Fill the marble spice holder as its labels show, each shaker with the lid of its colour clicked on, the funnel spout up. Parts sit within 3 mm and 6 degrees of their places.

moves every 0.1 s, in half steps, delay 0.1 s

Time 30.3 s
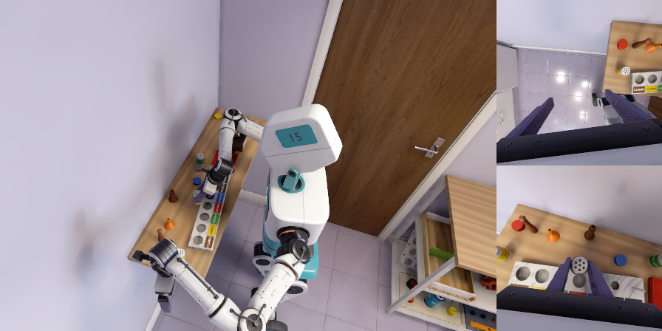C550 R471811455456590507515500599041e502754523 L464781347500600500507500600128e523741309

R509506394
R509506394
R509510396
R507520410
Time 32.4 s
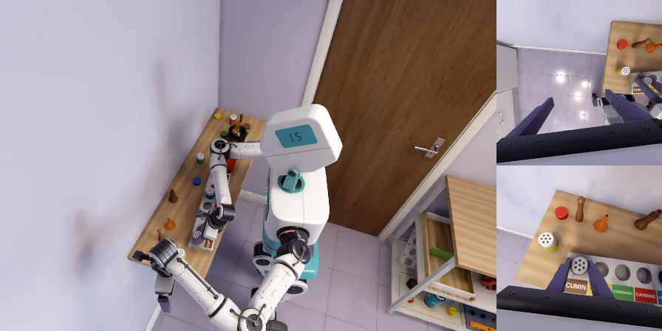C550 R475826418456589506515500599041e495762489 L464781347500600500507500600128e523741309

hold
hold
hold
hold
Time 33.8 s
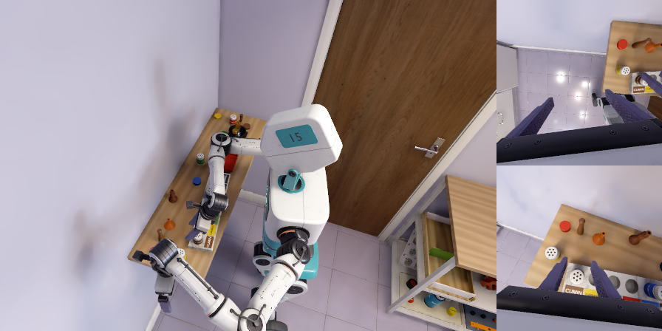C550 R464810419458591502505500600058e495753493 L464781347500600500507500600128e523741309

R407486501501476492500
R407494501501476496500
R417500502499480496500
R432504502499482496500
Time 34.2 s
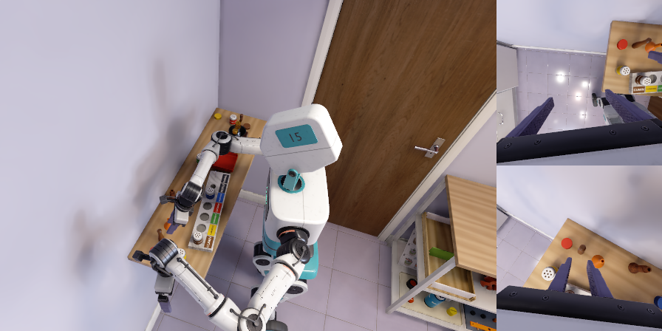C550 R443807419464593496488500599038e495753491 L464781347500600500507500600128e523741309

R456510500500488498500
R476514499500494500500
R490510499
hold
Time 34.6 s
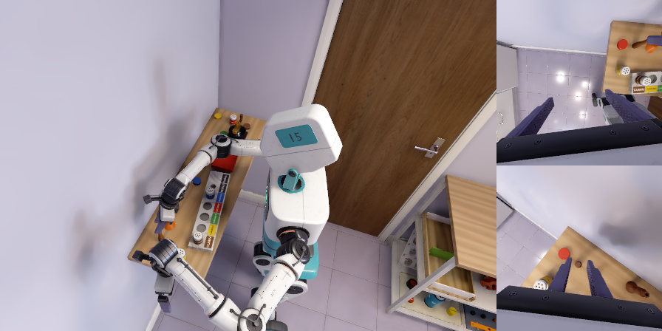C550 R435809420467594493481500598038e495755488 L464781347500600500507500600128e523741309

hold
hold
R500514498
R500528498
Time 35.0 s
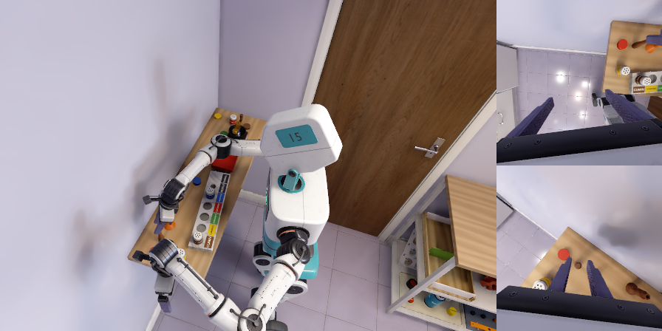C550 R435810420467594493481500598038e495755488 L464781347500600500507500600128e523741309

R502538500
R502542502
R500536500
R500526500500500500472
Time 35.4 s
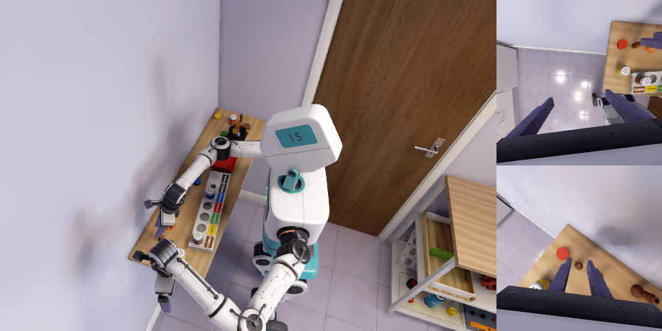C550 R435818420467594493481500598038e495759489 L464781347500600500507500600128e523741309

R500516500
R500506500
R500502500
hold
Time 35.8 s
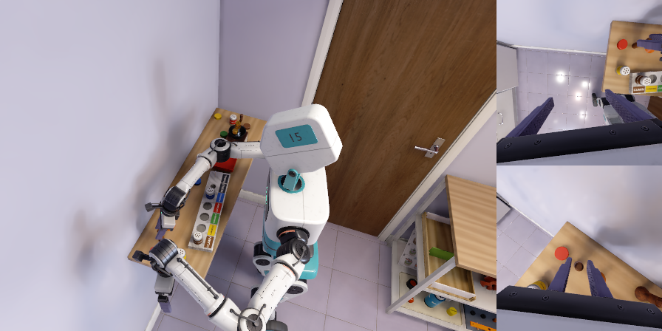C550 R435821419467594493481500598022e495760489 L464781347500600500507500600128e523741309

hold
hold
hold
R500486500
R502468502500498500500
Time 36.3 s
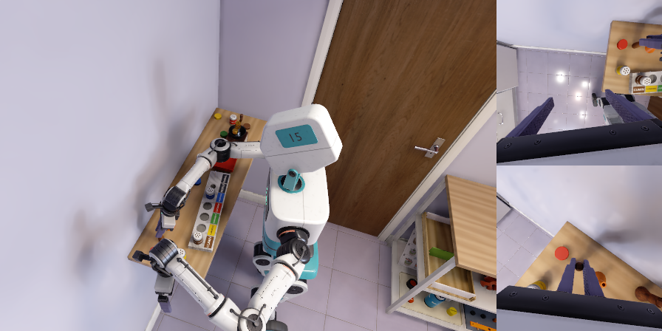C550 R435820420467594493481500598019e495760489 L464781347500600500507500600128e523741309

R508446511500494502500
R516432524500492500500
R533432546500484500500
R548446566500476500500
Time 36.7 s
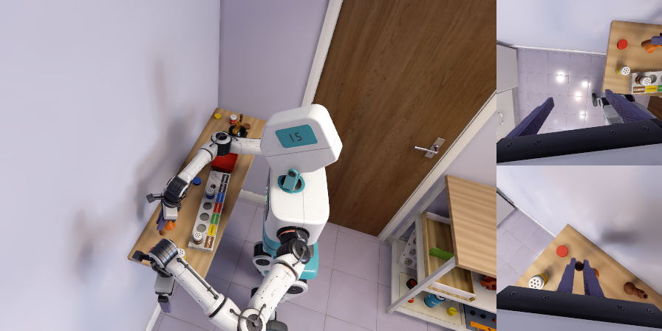C550 R439807425466594491473500596019e495754498 L464781347500600500507500600128e523741309

R558464579500472498500
R562480584502470498500
R565490588502470498500
R565494588502470498500
